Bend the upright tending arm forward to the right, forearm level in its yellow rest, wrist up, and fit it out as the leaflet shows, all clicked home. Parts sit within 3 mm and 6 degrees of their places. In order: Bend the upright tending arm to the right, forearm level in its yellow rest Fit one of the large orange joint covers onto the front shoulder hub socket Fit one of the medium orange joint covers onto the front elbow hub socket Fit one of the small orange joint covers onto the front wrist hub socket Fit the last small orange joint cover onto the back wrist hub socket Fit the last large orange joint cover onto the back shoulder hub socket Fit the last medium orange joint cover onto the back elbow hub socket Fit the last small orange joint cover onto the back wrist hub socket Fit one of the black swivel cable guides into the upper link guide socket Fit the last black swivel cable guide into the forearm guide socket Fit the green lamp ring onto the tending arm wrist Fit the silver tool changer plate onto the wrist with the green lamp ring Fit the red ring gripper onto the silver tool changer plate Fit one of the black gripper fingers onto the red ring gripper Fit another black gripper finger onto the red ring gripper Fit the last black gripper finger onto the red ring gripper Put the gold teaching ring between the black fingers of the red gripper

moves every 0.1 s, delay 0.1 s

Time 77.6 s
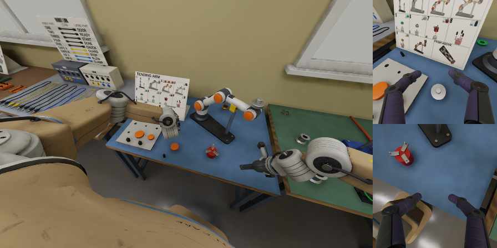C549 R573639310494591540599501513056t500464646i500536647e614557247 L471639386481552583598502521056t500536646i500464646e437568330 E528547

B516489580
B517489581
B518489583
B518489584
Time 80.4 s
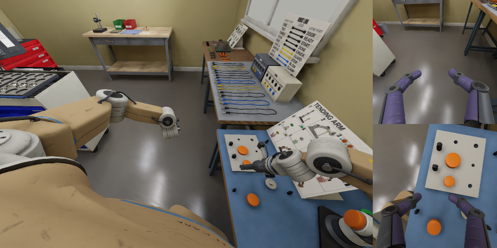C549 R573639310494591540599501513056t500464646i500536647e615557246 L471639386481552583598502521056t500536646i500464646e437568330 E528547

hold
hold
E498500
E483500
E458500
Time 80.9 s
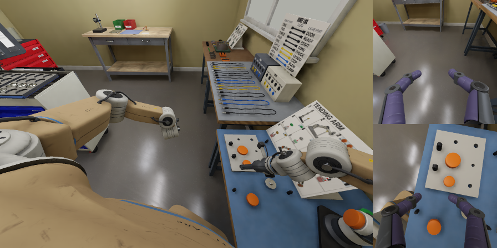C549 R572639312493591540599501514056t500464646i500536647e614557248 L469639386480552583597502523056t500536646i500464646e435568329 E527547

E425500
E395500
E370500
E352500
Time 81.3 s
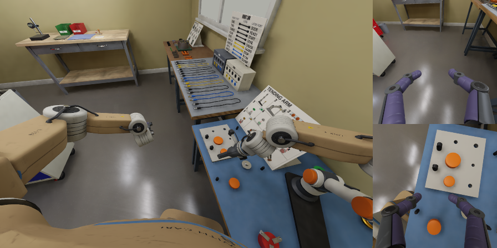C549 R535639332478591534586501551056t500464646i500536647e598557290 L412639361449552569581502558056t500536646i500464646e402568296 E505547

E346500
E350500
E365500
E388500
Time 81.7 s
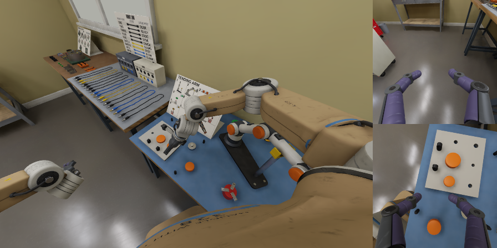C548 R466639332462591514538501592056t500464646i500536647e542557336 L350639281418552525530502595056t500536646i500464646e382568223 E468547

E418500
E452500
hold
hold
